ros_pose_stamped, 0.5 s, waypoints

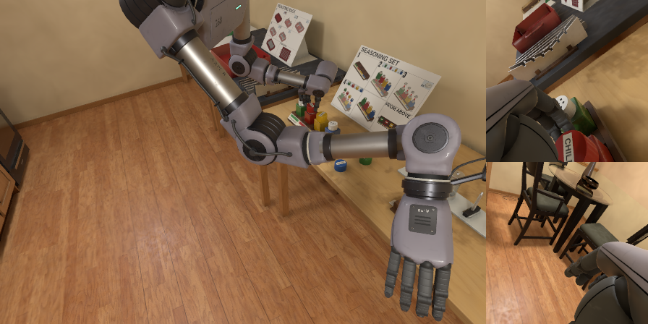R 576 -420 323, 13 -4 -99, -2 -100 3, 96, tips 15 -12 123, 26 105 124, 5 106 125, -16 106 122, -40 102 103. L 211 418 112, 0 1 -100, 74 -68 -1, 37, tips 15 -18 124, 23 -71 125, 5 -69 125, -12 -43 55, -28 -41 51. Base. Camera 446 -735 809, -36 67 -64, 92 37 -13
right_pose: {position: {x: 0.5762, y: -0.4196, z: 0.3234}, orientation: {x: 0.998, y: -0.011, z: 0.066, w: 0.018}}
right_gripper: {position: 0.0960}
right_thumb: {thumb_x: 0.0150, thumb_y: -0.0120, thumb_z: 0.1231}
right_index: {index_x: 0.0259, index_y: 0.1054, index_z: 0.1244}
right_middle: {middle_x: 0.0050, middle_y: 0.1063, middle_z: 0.1253}
right_ring: {ring_x: -0.0161, ring_y: 0.1062, ring_z: 0.1217}
right_little: {little_x: -0.0397, little_y: 0.1020, little_z: 0.1032}
left_pose: {position: {x: 0.2114, y: 0.4183, z: 0.1125}, orientation: {x: -0.916, y: -0.402, z: 0.000, w: 0.004}}
left_gripper: {position: 0.0367}
left_thumb: {thumb_x: 0.0154, thumb_y: -0.0185, thumb_z: 0.1243}
left_index: {index_x: 0.0226, index_y: -0.0711, index_z: 0.1253}
left_middle: {middle_x: 0.0050, middle_y: -0.0693, middle_z: 0.1254}
left_ring: {ring_x: -0.0118, ring_y: -0.0429, ring_z: 0.0553}
left_little: {little_x: -0.0279, little_y: -0.0406, little_z: 0.0506}
base: {forward: 0.0000, left: 0.0000, turn_left: 0.000}

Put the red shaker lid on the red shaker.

right_pose: {position: {x: 0.5760, y: -0.4201, z: 0.3235}, orientation: {x: 0.998, y: -0.011, z: 0.066, w: 0.017}}
left_pose: {position: {x: 0.2122, y: 0.4198, z: 0.1102}, orientation: {x: -0.998, y: -0.069, z: -0.005, w: -0.002}}
left_gripper: {position: 0.0223}
left_thumb: {thumb_x: 0.0180, thumb_y: -0.0483, thumb_z: 0.1164}
left_index: {index_x: 0.0217, index_y: -0.0558, index_z: 0.1215}
left_middle: {middle_x: 0.0050, middle_y: -0.0550, middle_z: 0.1203}
left_ring: {ring_x: -0.0117, ring_y: -0.0430, ring_z: 0.0552}
left_little: {little_x: -0.0276, little_y: -0.0407, little_z: 0.0505}
